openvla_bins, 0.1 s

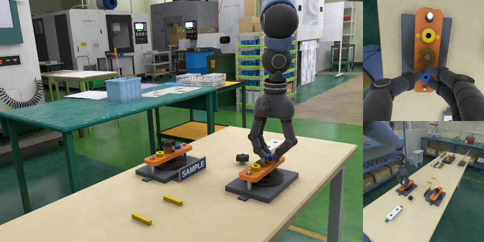R 256 92 943, 2 96 28, -76 -17 63, 8, tips 0 -15 175, 15 14 177, -15 17 177. Base. Camera 417, -6 -97 -25

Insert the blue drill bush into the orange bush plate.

128 128 128 128 128 128 16 128 126 128 128 130 128 128 130 128 128 128 128
